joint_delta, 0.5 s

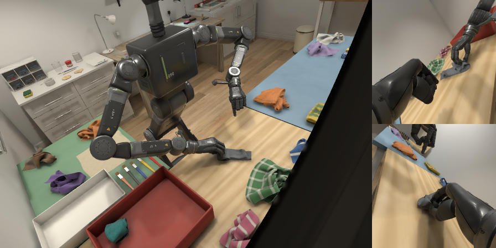R joints 37 53 -85 113 -18 -9 66, 342 -61 825, 24 40 -88, 47 75 47, 6, tips 16 40 122, 21 61 124, 4 62 124, -13 60 122, -28 62 109. L joints 24 73 -71 136 -26 -22 78, 307 128 919, 35 -36 -87, -61 61 -50, 0, tips 21 -44 80, 18 -48 125, 6 -44 74, -10 -40 66, -22 -38 60. Torso joints 358. Base. Camera 843 -561 1619, -63 44 -64, 68 72 -17

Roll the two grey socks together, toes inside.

R446497557491468526502494t500508498i500492499m500495499r500496500l500496500 Lt500500500i500500500m500500500r500500500l500500500 B500500500
